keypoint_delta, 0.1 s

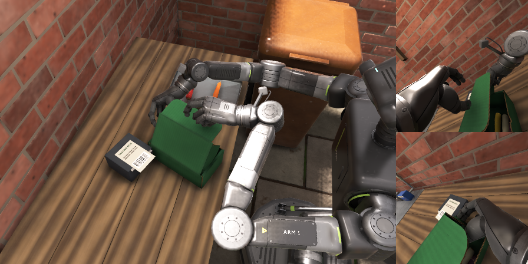R -99 807 631, -6 52 -85, -96 21 20, 25, tips 15 25 125, 24 65 125, 6 66 125, -10 40 64, -22 39 58. L 20 693 569, -60 79 16, 76 62 -20, 47, tips 15 -16 124, 24 -78 125, 6 -78 125, -10 -40 66, -22 -39 60. Base. Camera 935, 3 80 60, 100 -3 0

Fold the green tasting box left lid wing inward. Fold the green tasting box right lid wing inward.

R511501510483492494481479494t500500500i500501500m500500500r500500501l501500501 L503508501503502500496496502t500500500i500499500r500500500l500500500 B500500500
